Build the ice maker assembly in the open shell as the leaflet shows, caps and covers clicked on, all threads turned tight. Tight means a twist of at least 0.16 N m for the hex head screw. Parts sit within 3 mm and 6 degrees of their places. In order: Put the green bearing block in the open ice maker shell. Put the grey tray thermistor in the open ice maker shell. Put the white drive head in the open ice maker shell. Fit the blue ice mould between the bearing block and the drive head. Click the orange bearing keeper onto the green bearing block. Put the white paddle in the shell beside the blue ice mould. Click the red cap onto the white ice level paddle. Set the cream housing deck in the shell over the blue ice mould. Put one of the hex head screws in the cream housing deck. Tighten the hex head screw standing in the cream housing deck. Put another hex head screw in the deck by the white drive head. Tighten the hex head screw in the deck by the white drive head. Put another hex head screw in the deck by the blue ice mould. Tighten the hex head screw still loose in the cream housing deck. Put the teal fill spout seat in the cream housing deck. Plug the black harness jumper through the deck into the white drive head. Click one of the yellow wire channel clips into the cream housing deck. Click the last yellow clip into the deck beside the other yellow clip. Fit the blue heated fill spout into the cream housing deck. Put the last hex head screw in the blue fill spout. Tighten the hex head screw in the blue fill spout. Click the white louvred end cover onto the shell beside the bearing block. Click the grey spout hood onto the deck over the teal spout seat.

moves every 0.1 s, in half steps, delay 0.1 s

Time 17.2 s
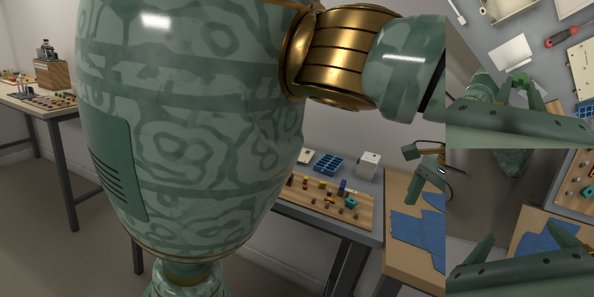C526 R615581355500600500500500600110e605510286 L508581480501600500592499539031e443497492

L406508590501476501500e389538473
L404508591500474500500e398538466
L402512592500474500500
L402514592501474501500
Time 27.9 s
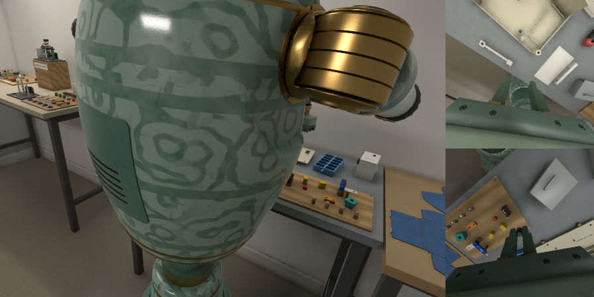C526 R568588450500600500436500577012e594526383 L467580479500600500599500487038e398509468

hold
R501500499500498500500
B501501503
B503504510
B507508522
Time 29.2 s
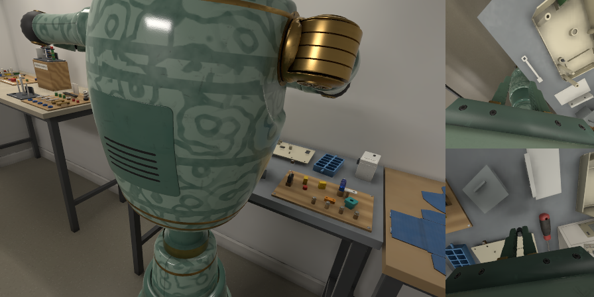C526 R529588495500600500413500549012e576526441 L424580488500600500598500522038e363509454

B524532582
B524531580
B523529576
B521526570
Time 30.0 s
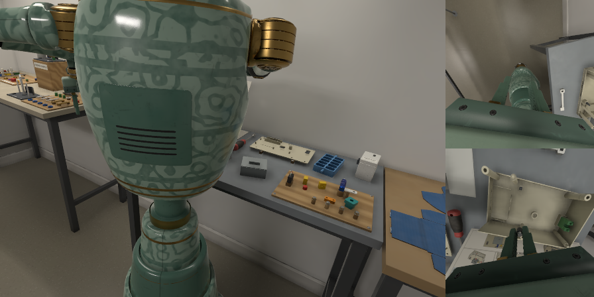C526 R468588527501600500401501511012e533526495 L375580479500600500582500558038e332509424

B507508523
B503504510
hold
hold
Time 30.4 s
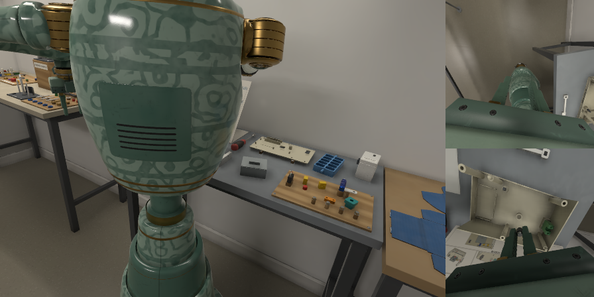C526 R462588528500600500400500507012e527526500 L370580477500600500579500561038e329509420

hold
hold
hold
hold
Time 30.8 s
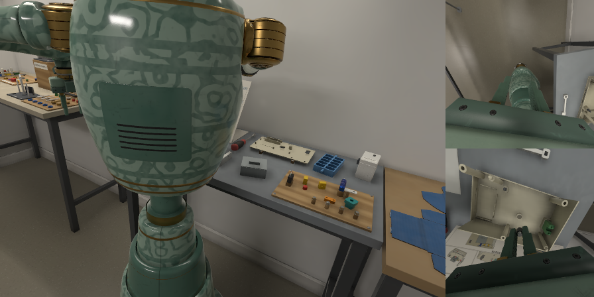C526 R462588528500600500400500507012e528526500 L370580477500600500579500561038e329509420

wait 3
R500510500
R503526500
R503550500
R503566500500500503500
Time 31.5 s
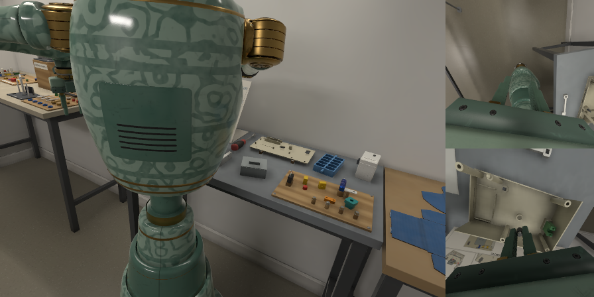C526 R462593528500600500400500507012e527530499 L370580477500600500579500561038e329509420

R501570499
R501562499
R500546500
R500528500
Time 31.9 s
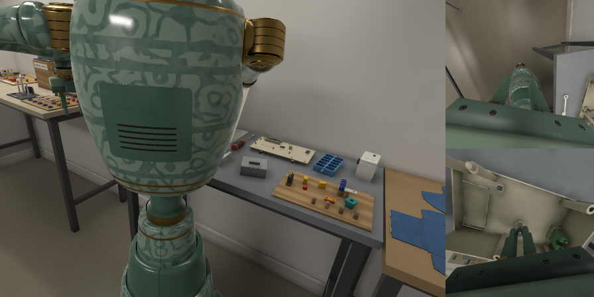C526 R462606528499600500400499508012e525537496 L370580477500600500579500561038e329509420

R500512500
hold
hold
hold
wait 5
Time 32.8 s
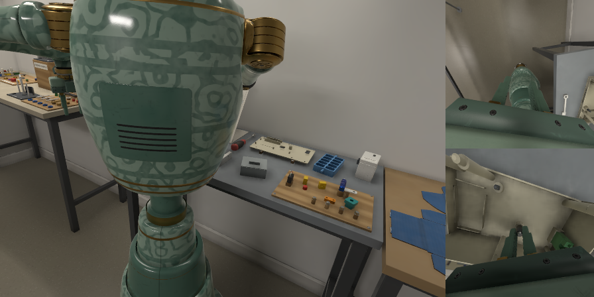C526 R462608528499600500400499508012e525538495 L370580477500600500579500561038e329509420

R501506499494500503500
R501510499490500505500
R500512500489500506500
R500510500492500506500
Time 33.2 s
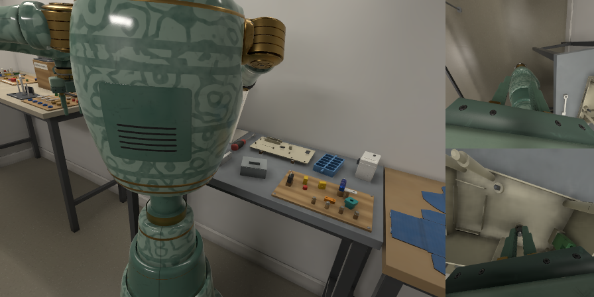C526 R462610529496600495400497508012e524539495 L370580477500600500579500561038e329509420

R500510500493500505500
R501510499
R500506500
hold
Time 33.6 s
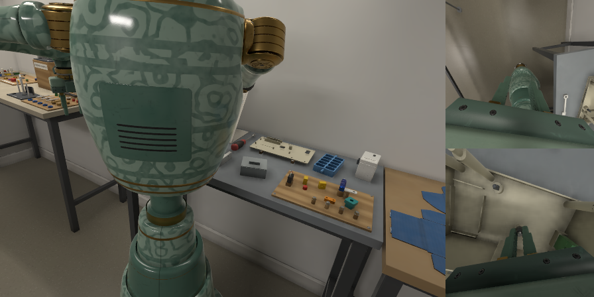C526 R462612529494599491400495508012e524540494 L370580477500600500579500561038e329509420

R503502503
R504502504
R506502505
R503500506
R503502506504500498500
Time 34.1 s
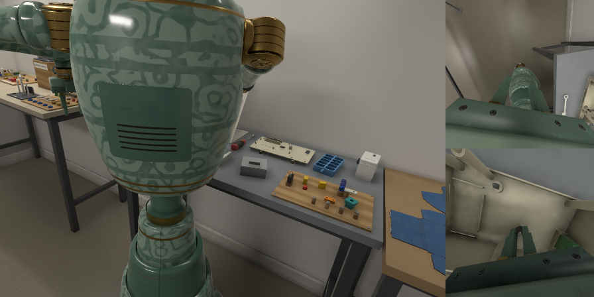C526 R463612529494599491400495508012e524541494 L370580477500600500579500561038e329509420

R503502503506500497500
R500502500507500495500
R500500497508500494500
R498500496508500494500
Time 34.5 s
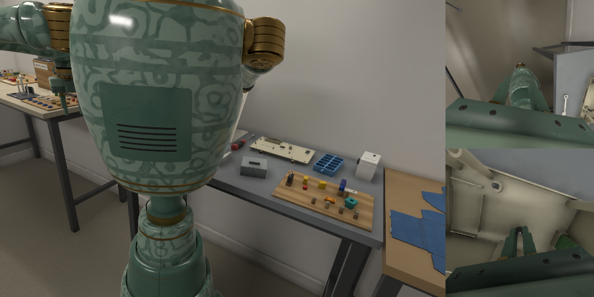C526 R463613529497600495400497508012e524540494 L370580477500600500579500561038e329509420

R497500494507500495500
hold
hold
hold
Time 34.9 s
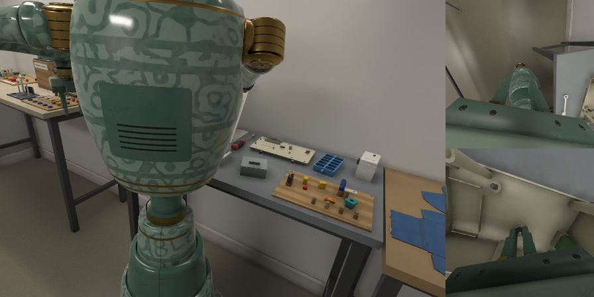C526 R463613529500600499400500508012e524540494 L370580477500600500579500561038e329509420

R498502496
R498504496500500500510
hold
R499502499
hold
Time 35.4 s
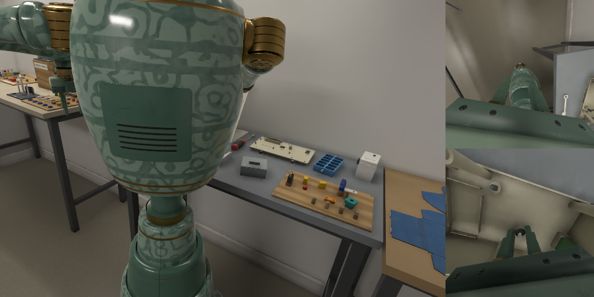C526 R463613529500600499400500508022e523541494 L370580477500600500579500561038e329509420

R499498499
R499486499
R501468499
R515446495500508500500
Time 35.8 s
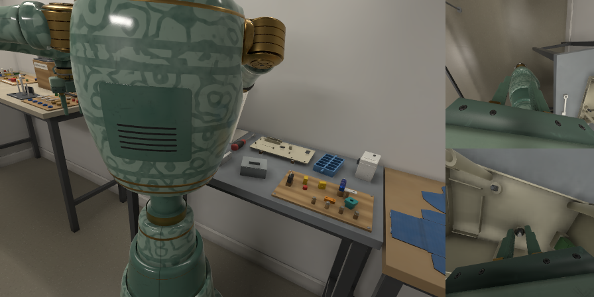C526 R463610529500600499400500508022e524539495 L370580477500600500579500561038e329509420

R538430489500520500500
R571430479500540500500
R601438468499556501500e616452504
R619452460497566500500
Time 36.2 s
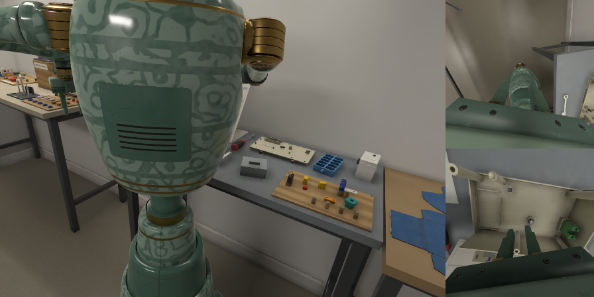C526 R475597525499600500405499532022e542531497 L370580477500600500579500561038e329509420

R626462458499570499500
R628472455497574497500
R628476455497574500540
R631482455497574500540
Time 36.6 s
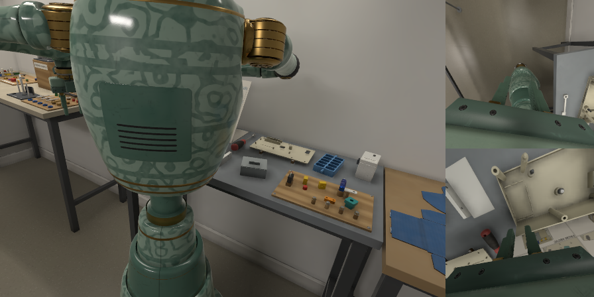C526 R501590516499600500433499574042e568523489 L370580477500600500579500561038e329509420

R631484455499574499527
R631488455497574497500
R630490457497574497500
R630492457499574499500
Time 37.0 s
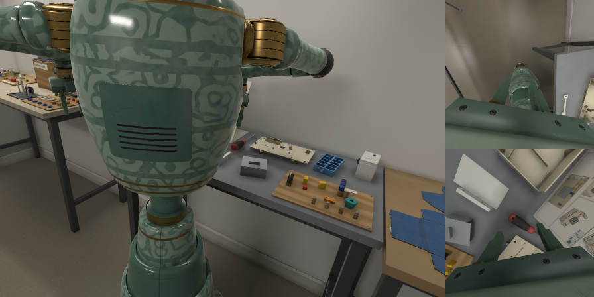C526 R531587506499600500486500599069e589518472 L370580477500600500579500561038e329509420

R631494455499576499500
R631496455499576499500
R631498455499574499500
R628500455499572499500
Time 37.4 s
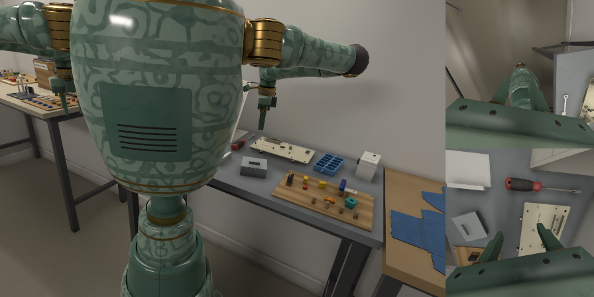C526 R555586498499600500533500594069e603513447 L370580477500600500579500561038e329509420

R628500455499574499500
R630502457499574499500
R630502457499572499500
R628504455499572499500
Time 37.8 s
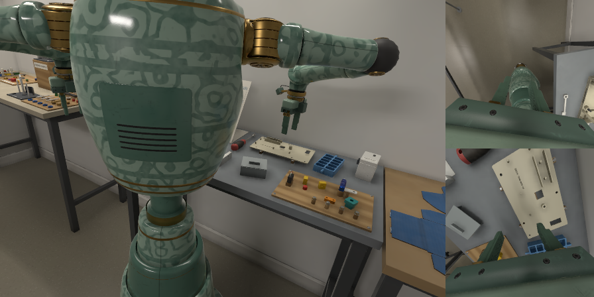C526 R585587488499600499580501560069e606507426 L370580477500600500579500561038e329509420

R627504457501574499500
R627506457500574497500e498492443
R629508458500572497500e496496458
R626510458499570499500
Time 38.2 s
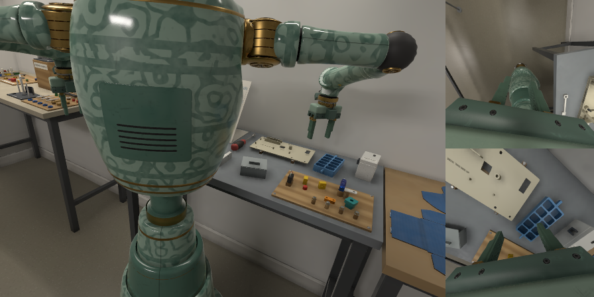C526 R612588479500600500599500510069e606505414 L370580477500600500579500561038e329509420

R623512458499570499500
R615512462500564497500
R603512465500558497500
R591512470501552499500
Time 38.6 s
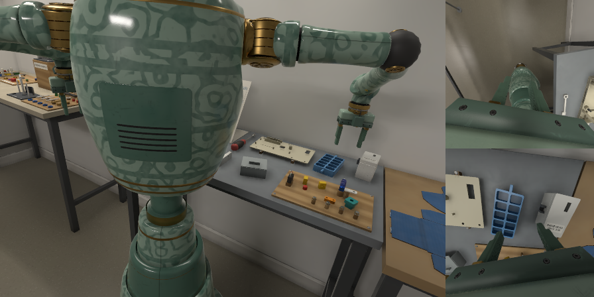C526 R635591471499600500594501465069e606504413 L370580477500600500579500561038e329509420

R578514474501546499500
R566516479500538497500
R555516482499530499500
R538516489499520499500
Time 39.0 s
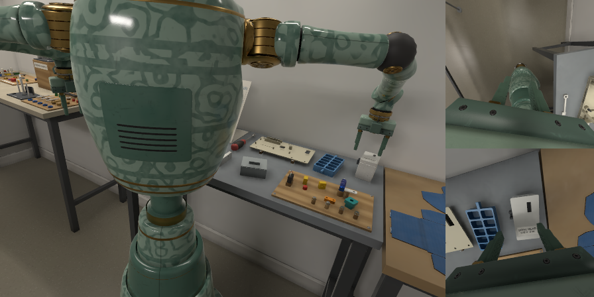C526 R648594467499600500582500442069e606505418 L370580477500600500579500561038e329509420

R521514492500512497500
R508508497
hold
hold
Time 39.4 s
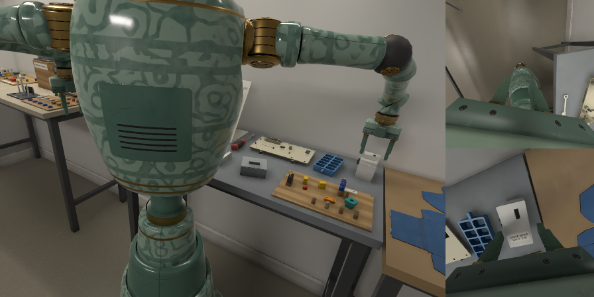C526 R650596466501600500580500439069e606506420 L370580477500600500579500561038e329509420

hold
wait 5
R499504507501500501500
R499512513503500503500
R499524513
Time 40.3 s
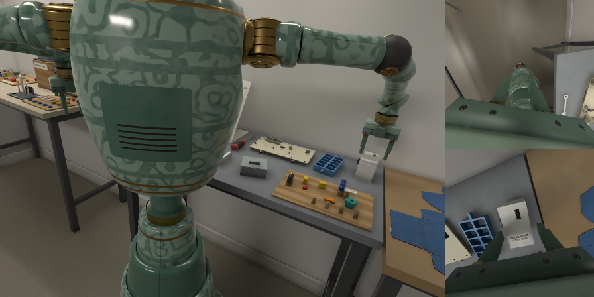C526 R650597468499600501580501440069e606507421 L370580477500600500579500561038e329509420

R499530507
R499526501
R500518500
hold
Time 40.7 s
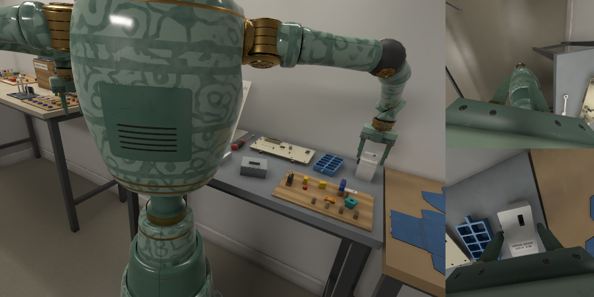C526 R650602468499600501580501440069e606509425 L370580477500600500579500561038e329509420

R500502500
R500500500
R500500500500500500460
R500500500500500500460
R499500499500500500460
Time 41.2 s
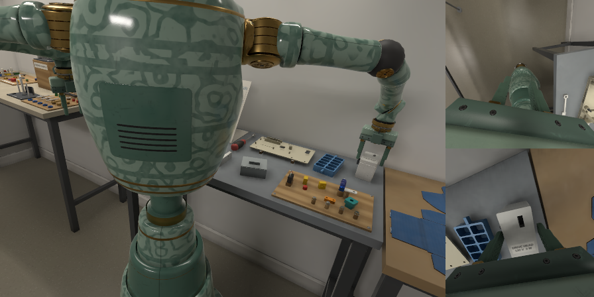C526 R650603468499600501580501440055e606509425 L370580477500600500579500561038e329509420

R499500499500500500490
R500500500500500500490
R500500500500500500490
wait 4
R496488499
R487476499
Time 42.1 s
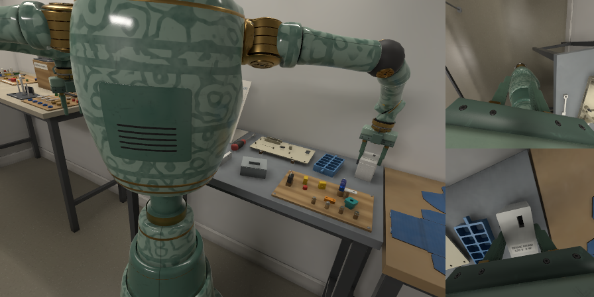C526 R649602468499600501580501440055e606509425 L371580477500600500579500561038e329509420

R460462496
R429454494e496474431
R399452494e491474424
R381456499e489474435
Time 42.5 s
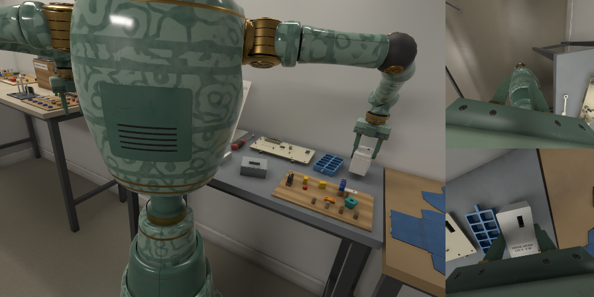C526 R636594467500600501580501440055e606504412 L371580477500600500579500561038e329509420

R373460505500498503500e490478452
R372462509e492482468
R372466515e495486485
R371468519e499492501
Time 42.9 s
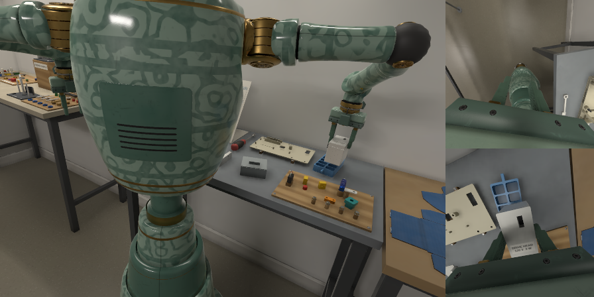C526 R610586469500600501580501440055e604499404 L370580477500600500579500561038e329509420

R369468526499498501500e504502520
R372470532
R374470536
R373472538
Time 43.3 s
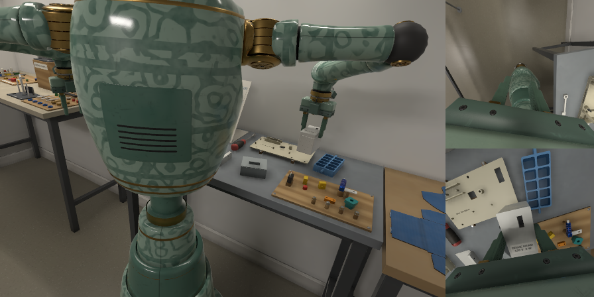C526 R584580475500600500581500441055e605500411 L370580477500600500579500561038e329510420

R373474540
R374474545501498501500
R377476547
R377476547e482542631
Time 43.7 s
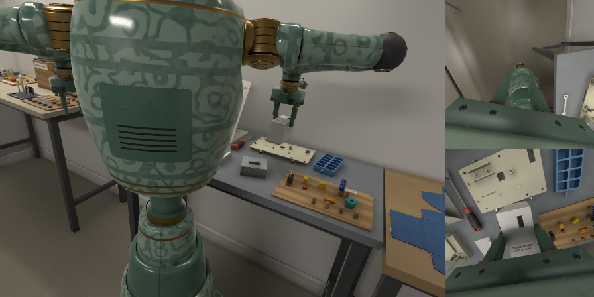C526 R558575484500600500581500442055e606508431 L370580477500600500579500561038e329510420

R379476549500498500500e470536638
R380476550e453530642
R379480549
R379480549
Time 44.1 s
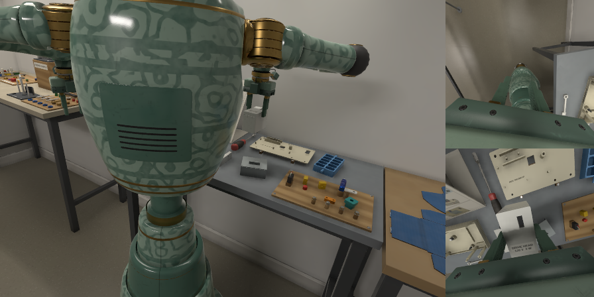C526 R530570496500600500582500442055e597515461 L370580477500600500579500561038e329509420

R377480547
R377482547501498501500
R376484546
R376488543
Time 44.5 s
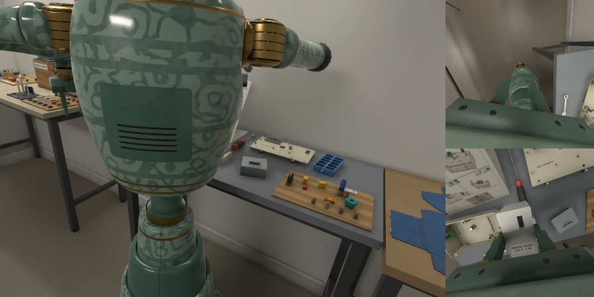C526 R505567505500600500582500443055e577515485 L370580477500600500579500561038e329509420

R376494540e384502572
R383506536500498500500e388512557
R419544523
R461582510
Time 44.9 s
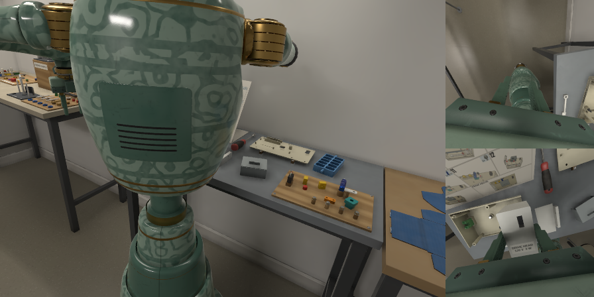C526 R485570512501600499583499444055e555517497 L370580477500600500579500561038e329509420

R492596500
R503588500
R503576500
R501564499e501552482
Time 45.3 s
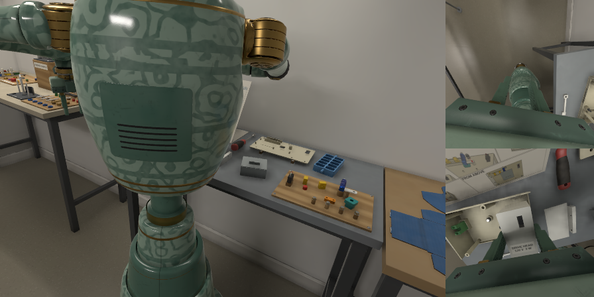C526 R483589512500600499583499444055e553529495 L371580477500600500579500561038e329509420

R503546497e501540484
R504530498e501524490
R503514500e503508497
hold
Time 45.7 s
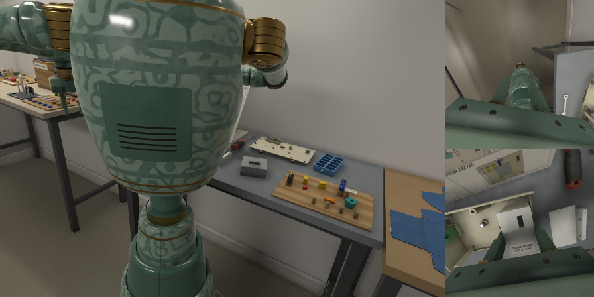C526 R484596512500600500583500444055e552535492 L370580477500600500579500561038e329509420

hold
hold
R501498499
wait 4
R504504498
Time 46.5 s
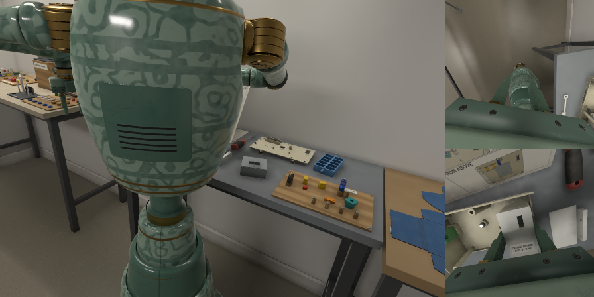C526 R484596512500600500583500444055e553535493 L370580477500600500579500561038e329509420

R508508500501500499500
R510510498500500497500
R508508500
R506508500
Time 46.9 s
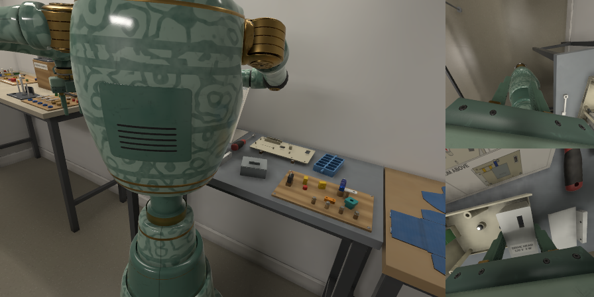C526 R485598512501600499583498444055e553536492 L370580477500600500579500561038e329509420

R503506500501500499500
R499504499
hold
R494502497
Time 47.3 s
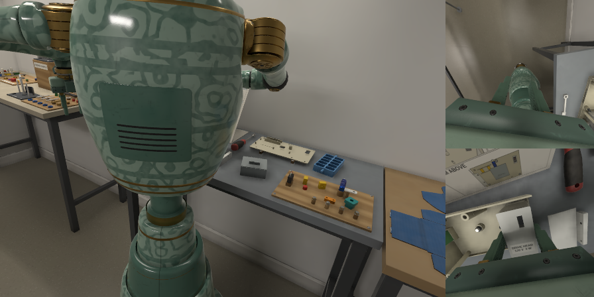C526 R485599512503600500583498444055e553536492 L370580477500600500579500561038e329509420

R491502498
R491502498
R491500498
R493500499500500503500
